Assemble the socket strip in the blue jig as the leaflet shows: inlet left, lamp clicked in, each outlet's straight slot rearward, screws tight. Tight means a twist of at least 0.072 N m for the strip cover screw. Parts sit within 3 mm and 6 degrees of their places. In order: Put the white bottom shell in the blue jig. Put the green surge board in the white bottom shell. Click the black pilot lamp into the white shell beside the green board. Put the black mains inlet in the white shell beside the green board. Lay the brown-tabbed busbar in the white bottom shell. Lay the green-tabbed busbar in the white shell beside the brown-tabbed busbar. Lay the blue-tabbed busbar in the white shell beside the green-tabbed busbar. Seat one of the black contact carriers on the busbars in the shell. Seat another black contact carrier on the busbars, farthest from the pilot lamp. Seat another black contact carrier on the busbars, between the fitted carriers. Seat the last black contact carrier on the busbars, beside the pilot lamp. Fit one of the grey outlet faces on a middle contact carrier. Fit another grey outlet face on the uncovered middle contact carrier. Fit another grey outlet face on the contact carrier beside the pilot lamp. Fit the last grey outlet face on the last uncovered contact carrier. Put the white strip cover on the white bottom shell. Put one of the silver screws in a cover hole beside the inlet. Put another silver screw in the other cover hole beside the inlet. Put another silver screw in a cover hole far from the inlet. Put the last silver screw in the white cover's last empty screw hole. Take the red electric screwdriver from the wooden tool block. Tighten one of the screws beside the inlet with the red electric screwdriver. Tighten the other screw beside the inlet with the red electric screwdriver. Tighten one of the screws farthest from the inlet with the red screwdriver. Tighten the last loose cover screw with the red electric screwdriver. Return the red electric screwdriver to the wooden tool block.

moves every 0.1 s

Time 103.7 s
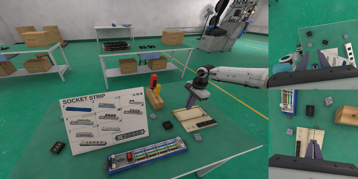C538 R586622359501600501475500597004e617532294 L402571276500600500474500597040e368527213

R462500463
R461500463500499501500
R461500463
R461500463
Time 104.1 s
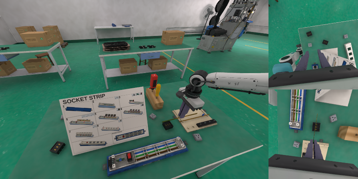C538 R569622343501600501474499597004e619531291 L402571276500600500474500597040e368527213

R462500463e496495504
R462500463
R461500463
R461500464
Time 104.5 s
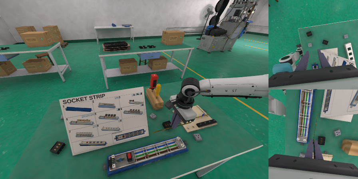C538 R553622326501600501474499597004e616529294 L402571276500600500474500597040e368527213

R462500464
R463501464e476495519
R464503466
R471508473
